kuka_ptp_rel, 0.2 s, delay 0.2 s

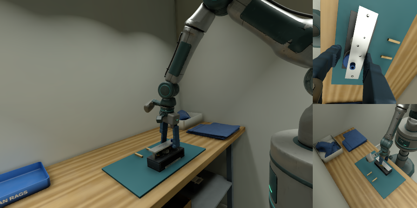R joints -2 37 113 -5 20 106, 578 11 101, 18 -2 -98, 97 -16 19, 60. Torso joints 282. Base. Camera 178 582 370, 60 -79 -13, -80 -59 -8

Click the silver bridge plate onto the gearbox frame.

PTP_REL {A1 0.00, A2 -2.86, A3 0.01, A4 0.53, A5 2.82, A6 -0.57}
